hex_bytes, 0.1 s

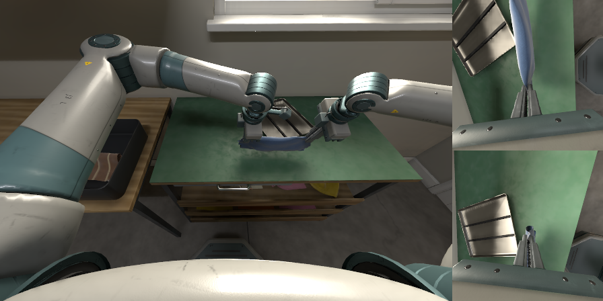R 328 445 404, 0 95 31, 1 31 -95, 4. L 79 444 403, 0 95 31, 1 31 -95, 4. Base. Head 0 52. Camera 552, 0 79 61, 100 0 0

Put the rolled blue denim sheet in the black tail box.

800800800800800800FFF800800800800800800FFD8009877FE800800
